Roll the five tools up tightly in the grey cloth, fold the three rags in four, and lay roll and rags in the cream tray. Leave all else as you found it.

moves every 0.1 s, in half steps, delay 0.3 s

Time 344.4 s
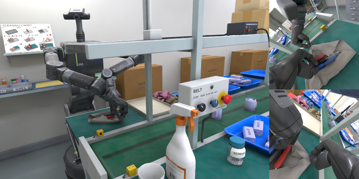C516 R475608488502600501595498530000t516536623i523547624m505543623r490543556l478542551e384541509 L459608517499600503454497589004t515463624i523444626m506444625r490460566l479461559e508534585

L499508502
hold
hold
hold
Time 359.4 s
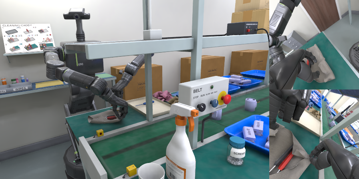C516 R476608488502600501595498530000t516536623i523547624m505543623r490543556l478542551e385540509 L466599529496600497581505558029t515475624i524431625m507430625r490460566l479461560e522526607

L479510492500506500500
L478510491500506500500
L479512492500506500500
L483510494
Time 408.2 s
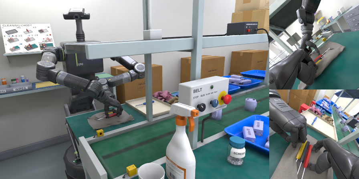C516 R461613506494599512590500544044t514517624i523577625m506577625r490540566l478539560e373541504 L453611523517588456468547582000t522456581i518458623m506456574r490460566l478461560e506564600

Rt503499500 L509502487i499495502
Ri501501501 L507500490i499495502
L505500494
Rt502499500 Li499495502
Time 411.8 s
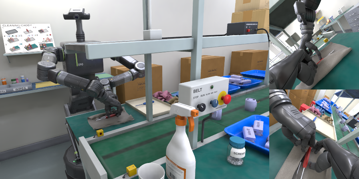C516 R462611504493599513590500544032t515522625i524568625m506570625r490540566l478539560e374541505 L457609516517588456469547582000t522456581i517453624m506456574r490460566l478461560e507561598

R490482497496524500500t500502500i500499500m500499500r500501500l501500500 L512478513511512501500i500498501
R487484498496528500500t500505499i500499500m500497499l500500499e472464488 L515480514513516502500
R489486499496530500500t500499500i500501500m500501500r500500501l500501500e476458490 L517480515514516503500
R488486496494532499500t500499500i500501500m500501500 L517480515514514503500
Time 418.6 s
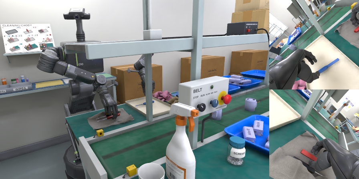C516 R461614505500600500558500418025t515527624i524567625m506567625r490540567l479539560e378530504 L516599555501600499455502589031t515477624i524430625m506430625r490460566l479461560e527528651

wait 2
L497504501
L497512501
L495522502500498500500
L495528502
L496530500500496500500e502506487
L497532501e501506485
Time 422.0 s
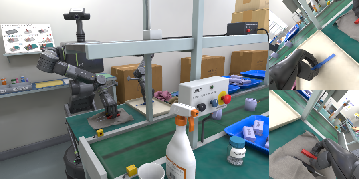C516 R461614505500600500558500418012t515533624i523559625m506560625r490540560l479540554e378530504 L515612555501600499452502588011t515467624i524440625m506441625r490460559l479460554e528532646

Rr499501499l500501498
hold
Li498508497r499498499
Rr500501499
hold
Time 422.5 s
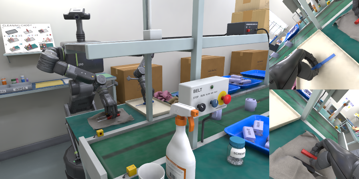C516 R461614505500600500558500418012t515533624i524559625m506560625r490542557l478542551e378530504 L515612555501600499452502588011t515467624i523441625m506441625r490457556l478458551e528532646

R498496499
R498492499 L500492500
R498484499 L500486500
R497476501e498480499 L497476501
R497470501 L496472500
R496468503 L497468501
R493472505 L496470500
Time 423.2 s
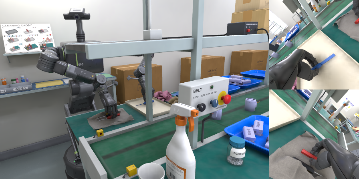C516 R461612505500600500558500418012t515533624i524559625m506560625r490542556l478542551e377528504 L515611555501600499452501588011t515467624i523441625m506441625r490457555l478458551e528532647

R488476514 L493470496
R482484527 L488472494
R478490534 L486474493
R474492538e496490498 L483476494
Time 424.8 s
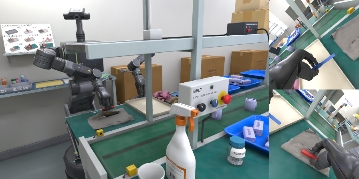C516 R451606519501600500558500418012t515533624i524559625m506560625r490542556l478542551e374525503 L505597549501600499452502588011t515467624i523441625m506441625r490457555l478458551e528528639

hold
R497500501
R497504501
R497508501500502500500t503515495i498492497r500501500
R497510501500504500500
R498510499500504500500t502516495
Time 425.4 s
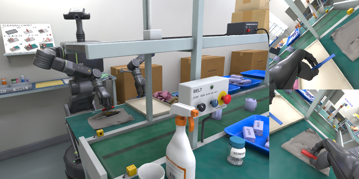C516 R451607519500600500558500418012t515533624i524559625m506560625r490542556l478542551e374525503 L504597549501600499452502588011t515467624i523441625m506441625r490457555l478458551e528528639

R500510500500504500500
R500508500
R497506501
Lt500485495m500507497
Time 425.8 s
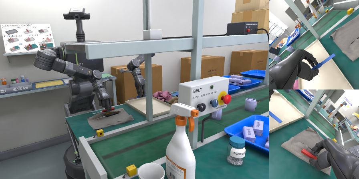C516 R451609519500600500556500417012t516533624i523560625m506560625r490543556l478542551e375527503 L504597549501600499452502588011t515467624i523441625m506441625r490457555l478458551e528528639

hold
hold
hold
Rt501513496i499493498m500494498l500500501
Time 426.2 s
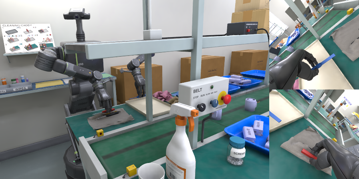C516 R451610519500600500555500417011t515533624i523560625m506560625r490543556l478542551e375528503 L504597549501600499452502588011t515467624i523441625m506441625r490457555l478458551e528528639

Rt500505498i500499499m500499499r500499502
Rt500497500i500504500m500504500r500499505l501498505
Rt500495501i500506501m500506501r500498508l501497507
Rt500495501i500506501
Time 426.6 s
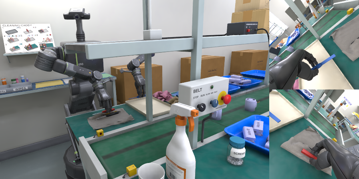C516 R451610519500600500555500417012t515533624i523560625m506560625r490543556l478542551e375528503 L504597549501600499452502588011t514467624i523441625m506441625r490457555l478458551e528528639

Ri501505501m501504501r500499504l500499504
Rm501503501r500500502
Rm500503501
Ri500501500m500502501r500500501
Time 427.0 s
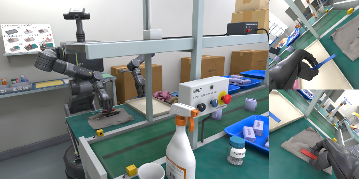C516 R451610519500600500555500417022t515528625i523565626m506565625r490541564l479539558e375528503 L504597549501600499452502588011t514467624i523441625m506441625r490457555l478458551e528528639

hold
Ri500499500
hold
hold
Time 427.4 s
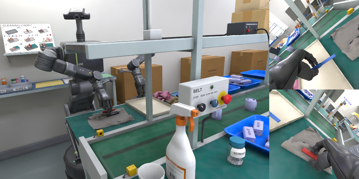C516 R451610519500600500555500417025t515527625i524567626m506567625r490541566l478539559e375528503 L504597549501600499452502588011t514467624i523441625m506441625r490457555l478458551e528528639

Ri500499500
R496500503m500500501
R496494503 L495498497
R497486501 L489498495
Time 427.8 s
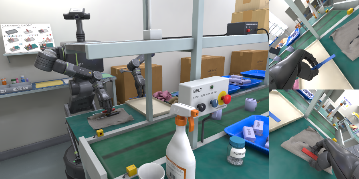C516 R451610519500600500555500417024t515527625i524566626m506567625r490541566l478539559e375528503 L504597549501600499452502588011t514467624i523441625m506441625r490457555l478458551e528528639

R497478501 L484496492
R498472499e498476499 L479496489
R495470497m500499499 L476496486
R490472493500496500500 L472498481
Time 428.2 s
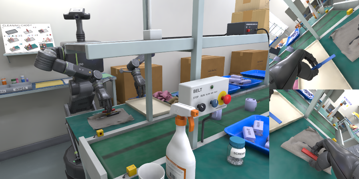C516 R451608519500600500555500417024t515527625i524566626m506567626r490541566l478539559e375526503 L503597548501600499452502588011t514467624i523441625m506441625r490457555l478458551e528528637

R482474482500486500500 L464498473
R476474472500476500500 L457498465t502485495i500507498
R470476467500472500500 L453498460e490504436
R468478466500472500500 L451498459e485504432
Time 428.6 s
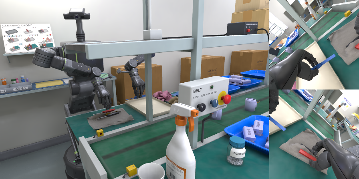C516 R450603518500600500558500419023t515527625i524566626m506566625r490541566l478539559e371522502 L498597544501600499452502588011t514467624i523441625m506441625r490457555l478458551e528529631

R468480466500472500500 L450496461e483504433
R468482466501472498500 L449498463498498499500e480504434
R469488464499474497500 L448504462
R467496463497476496500 L446506461500498500500
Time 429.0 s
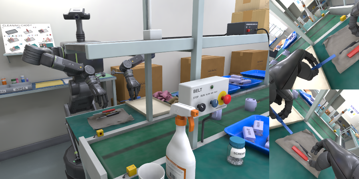C516 R444599511500600500573500431023t515527625i524566626m506566625r490541566l478539559e359517500 L489597536501600499452501588011t515467624i524441625m506441625r490457555l478458551e525530618

R467500463497478496500e447490502 L443508462502496501500
R465502462498478495500e453486505 L442508464
R468502461498476495500e453492505 L442510464500496500500
R468502461497476496500e453504505 L442512464500496500500
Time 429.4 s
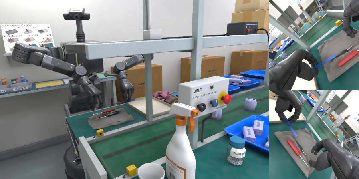C516 R438597503502600499584498445023t515527625i524566626m506566625r490541566l478539559e347515500 L478599528501600499450501587011t515467624i524441625m506441625r490457555l478458551e520532604

R468504461497476496500e450510506 L442512464500496500500
R467502463497476496500e456506507 L442510464500496500500
R467504463499476497500e465498507 L442510464500496500500
R471504465499478497500e479492505 L447510468
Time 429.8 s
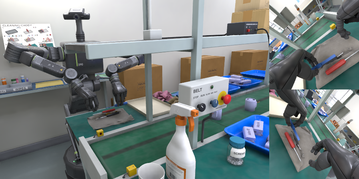C516 R432598495505600498591495460023t515527625i524566626m506566625r490541566l478539559e337514501 L467601520501600499448501585011t515467624i524441625m506441625r490457555l478458551e513535592

R479500471497482496500e487490504 L459506475500498500500
R485500481497488496500 L472504484
hold
R498498499
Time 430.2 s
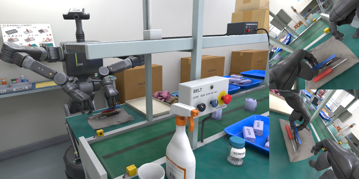C516 R426599487508600499596492474023t515527625i524566626m506566625r490541566l478539559e332514502 L456604513501600500446500584011t515467624i524441625m506441625r490457555l478458551e504538582

L501498503
hold
Lt503485495i498507497
hold
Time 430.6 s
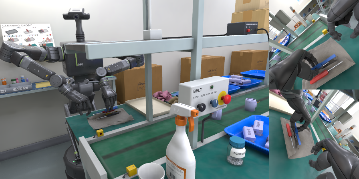C516 R425599486509600498597491476023t515527625i524566626m506566625r490541566l478539559e332513503 L455604512501600500446500584011t515467624i524441625m506441625r490457555l478458551e502539580

L501498503
R502496505 L503498504
R504498506
hold
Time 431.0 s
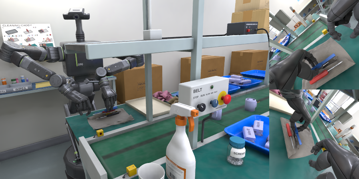C516 R425600486509600498597491476023t515527625i524566626m506566625r490541566l478539559e332513503 L454604512501600500446500584011t516467624i524440625m506441625r490457555l478458551e502539580

R501498503
L501498503
hold
L501502503
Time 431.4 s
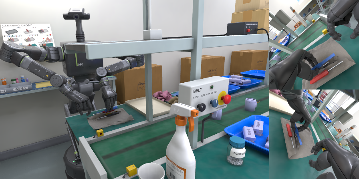C516 R425600486509600498597491476023t515527625i524566626m506566625r490541566l478539559e332513502 L455604512501600500446500584011t516467624i524440625m506441625r490457555l478458551e502539581

L501504503
L501508503
L501512503
L501514503
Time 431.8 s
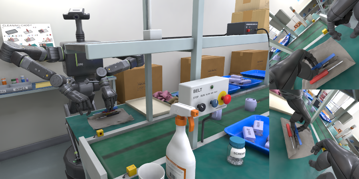C516 R425599486509600498597491476023t515527625i524566626m506566625r490541566l478539559e332513502 L455605512501600500446500584011t516467624i524440625m506441625r490457555l478458551e502539581

L502512501
L501508503
L500508504
L500506504
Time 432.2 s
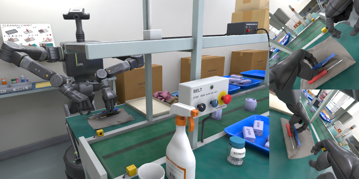C516 R425599486509600498597491476023t515527625i524566626m506566625r490541566l478539559e332513503 L455608512501600500446500584011t516467624i524440625m506441625r490457555l478458551e502541581

L500506504
L501504503t501484495m499508497
L501504503
L501504503
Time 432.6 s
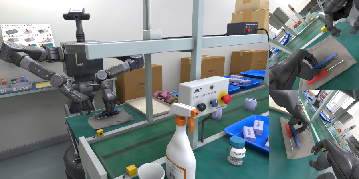C516 R425599486509600498597491476023t515527625i524566626m506566625r490541566l478539559e332513503 L455609512501600500446500584011t516467624i524440625m506441625r490457555l478458551e502542581

hold
hold
hold
L502500501t501485496m500507497r500500501l500500501
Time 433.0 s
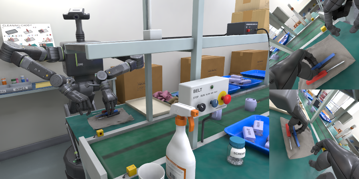C516 R425599486509600498597491476023t515527625i524566626m506566625r490541566l478539559e332513502 L455610512501600500446500584011t516467624i524440625m506441625r490457555l478458551e502542581

Lt500492498i499503499m501503498l501502502
L502500501t499500500i500498500m501497500r500501505l500501504
Lt500503500i500496500m500495500r500502505l501502505
Lt500504500m500496500
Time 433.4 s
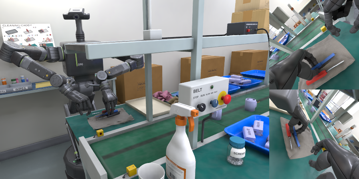C516 R425599486509600498597491476023t515527625i524566626m506566625r490541566l478539559e332513502 L455610512501600500446500584011t515467624i523440625m506441625r490457556l478459552e502542581

Lt500504500i500498500m500497500r500501502l500500502
Lt499504501m500499500r500500502l500500502
hold
Lm500501500r500500502l501500502
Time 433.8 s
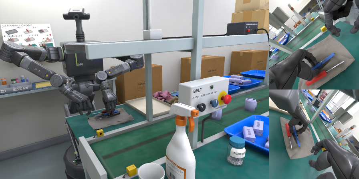C516 R425599486509600498597491476023t515527625i524566626m506566625r490541566l478539559e332513502 L455610512501600500446500584018t515469624i524436625m506436625r490459561l478461556e502542581

L501500503t500503501r500500502
L501496503r500500502l501500501
L501492503l500500501
L501486503r500501501
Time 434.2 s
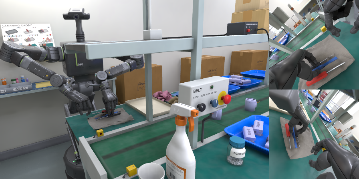C516 R425599486509600498597491476023t515527625i524566626m506566625r490541566l478539559e332513503 L455610512501600500446500584019t515470624i524436625m506436625r490459564l478460558e502542581

L502480501t500499500
L502478501r500501501e504482497
L504478502t500498499
L506478501500506500500
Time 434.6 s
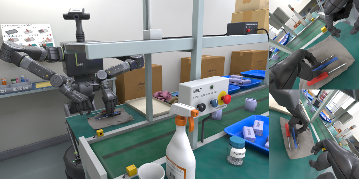C516 R425599486509600498597491476023t515527625i524566626m506566625r490541566l478539559e332513502 L455608512501600500446500584021t515472625i524436625m506436625r490459565l478461559e502541581

L514480498500514500500
L522482496499522502500
L530484495499528502500
L532484494500532500500
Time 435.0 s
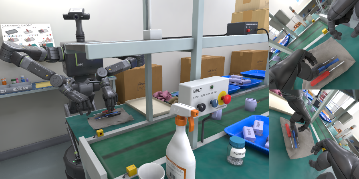C516 R425599486509600498597491476023t515527625i524566626m506566625r490541566l478539559e332513502 L456604511501600500450500586019t515470624i524436625m506436625r490460566l478461559e504538582

L532484494500532500500
L532484494500532500500
L532484494500532500500e524476528
L532484494500532500500e519476523
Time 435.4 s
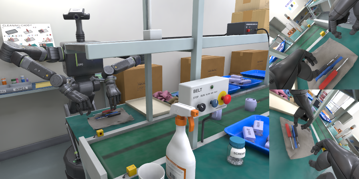C516 R425599486509600498597491476023t515527625i524566626m506566625r490541566l478539559e332513502 L462601510501600500468500595019t515470624i524436625m506436625r490460566l478460559e510535588

L530484495499530502500e518480523
L524490497499524502500e513486518
L517490497498518499500
L507492499
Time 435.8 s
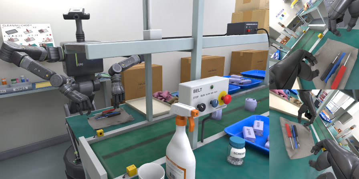C516 R425599486509600498597491476023t515527625i524566626m506566625r490541566l478539559e332513503 L468598508500600500490500599019t515470624i524436625m506436625r490460566l478460559e514530593

L504496502500504500500
hold
hold
R501498503 Lt500501500i500499500m500498500
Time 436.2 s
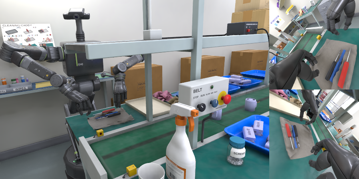C516 R425599486509600498597491476023t515527625i524566626m506566625r490541566l478539559e332513503 L471597508501600500498500600019t515470624i524436625m506436625r490460566l478460559e515529595

R508500502501506503500 L502498501t500507500i500493500m500493500
R518504500502512505500e514520494 L502498501500502500500t500512500i500488500m500488500
R530506498505520507500e522530491 L504498500
R538510497506526510500e537528490 L505498498500504500500m500494500
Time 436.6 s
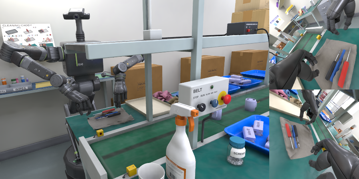C516 R426600486508600498597492475023t515527625i524566626m506566625r490541566l478539559e332513502 L471597508500600500498500600023t515472624i524434625m506434625r490460566l478460559e515529595

R545510496506530510500e550518490 L507498499500506500500
R545510496506532510500e561512491 L507498499
R543510495506532510500 L507498499500504500500
R542510497506530510500 L505498498500504500500
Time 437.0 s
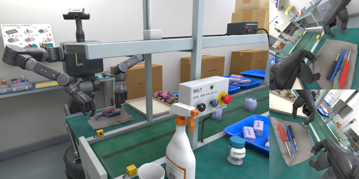C516 R433602485502600502591499460023t515527625i524566626m506566625r490541566l478539559e339518500 L472597507500600500501500600043t515482624i524424625m506424625r490460566l478460559e515529595

R542510497505528512500 L505498498498506499500
R543510495505530512500 L507498499498506499500
R541510494506530510500 L506498501500506500500
R541512494504530509500 L505498498
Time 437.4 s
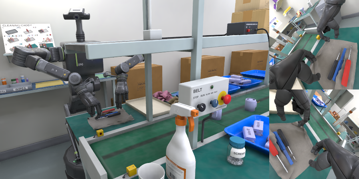C516 R441604484496600507581508441023t515527625i524566626m506566625r490541566l478539559e352520500 L473597506501600500504500600043t515482624i524424625m506424625r490460566l478460559e516528595

R536514496504526509500 L506496496500506500500
R529514497504520506500 L509496496500510500500
R514516498503512504500 L513498496500514500500
R504520500 L514498494500516500500
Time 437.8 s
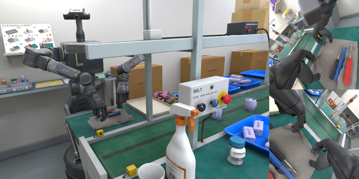C516 R449607483490599512566515427023t515527625i524566626m506566625r490541566l478539559e365523501 L475597506500600500508500600043t515482624i524424625m506424625r490460566l478460559e516528596

R500522500 L516498495500516500500
R502518496e512508504 L514498494500516500500
R505510491 L512498495499514502500
R507502486 L507500495497510501500
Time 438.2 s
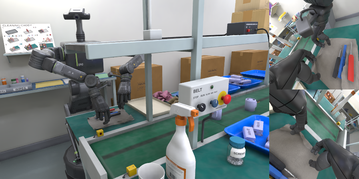C516 R451611483489598514562518424023t515527625i524566626m506566625r490541566l478539559e369526502 L478597504500600500518500598043t515482624i524424625m506424625r490460566l478460559e516528596

R509500482 L506502496498508499500
R510498480 L506500496500508500500
R509498478 L505500496500510500500
R509498478i500501500 L505500496500510500500
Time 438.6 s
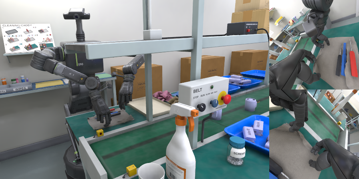C516 R453613480489598514562517424023t515527625i524565626m506566625r490541566l478539559e371527502 L480598503500600499526501596043t515482624i524424625m506424625r490460566l478460559e516529596

R508498479 L505500496500508500500
R509498482 L506500496500508500500
R508490484 L506502496500510500500
R506482488 L507502495498512499500
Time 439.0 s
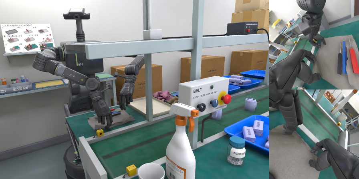C516 R455613476489598514562518424023t515527625i524565625m506566625r490541566l478539559e374528503 L481598502500600500532500595043t515482624i524424625m506424625r490460566l478460559e516530596

R503470495 L509502491498514499500
R498464499 L509502491497516501500e494512490
R497462501498498499500 L509502491499516502500
R497468501500494500500e496482498 L509502491499514502500
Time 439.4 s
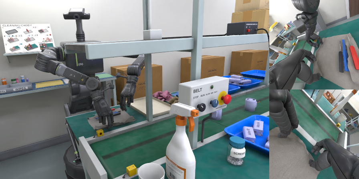C516 R457610473489598514562518424023t515527625i524566626m506566625r490541566l478539559e375528503 L483599501500600499540501592043t515482624i524424625m506424625r490460566l478460559e515532595

R499476502499484497500e492486498 L505502494497512501500
R498488504498474495500 L504502497498508499500
R495494504498470495500 L501500498500506500500
R496494503498468495500 L499498497500504500500
